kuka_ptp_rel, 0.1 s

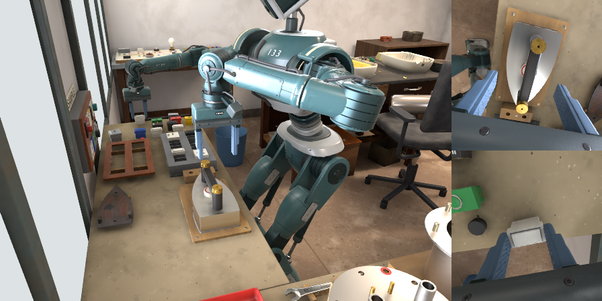R joints 64 64 -66 78 -101 88 -76, 492 -454 43, 1 -1 -100, 100 -2 1, 44. L joints 100 66 -87 114 99 -100 -48, 399 297 195, 0 0 -100, 99 -11 0, 75. Torso joints 348. Base. Camera 649 979 560, -33 -83 -45, -93 37 0

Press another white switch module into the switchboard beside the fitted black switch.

R: PTP_REL {A1 1.21, A2 0.52, A3 0.55, A4 1.22, A5 0.37, A6 1.89, A7 0.61}
R: GRIP(35.8)
